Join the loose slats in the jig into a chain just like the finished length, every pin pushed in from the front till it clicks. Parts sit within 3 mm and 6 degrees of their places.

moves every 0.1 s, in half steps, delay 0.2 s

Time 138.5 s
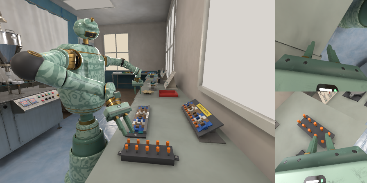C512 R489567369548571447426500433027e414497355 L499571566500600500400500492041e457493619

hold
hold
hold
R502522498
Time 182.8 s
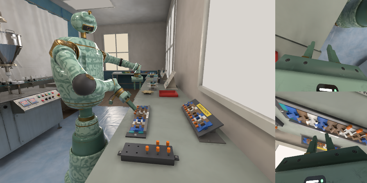C512 R496569440566572480476546586027e443516383 L499560567500600500400500492041e452492620

R515498390439452526500e479436457
R515498388440452528500e474444462
R515498388440450532500e473448468
R515498390441450534500e476454474
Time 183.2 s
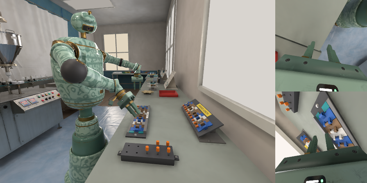C512 R499568417562573470441568544027e439502372 L499561567500600500400500492041e452492620

R515496390441450536500e476458477
R515496390443452537500e477466481
R513496391445452539500e479468485
R513498389446452541500e484472488
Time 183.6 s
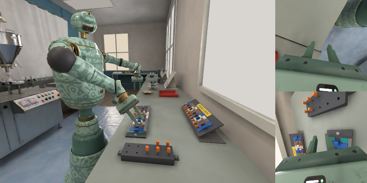C512 R502568394556573461419558491027e434492366 L499560567500600500400500492041e452492620

R513498393450454540500e484482490
R514504395454456540500e485492492
R511512413466468530500
R507522442482482515500
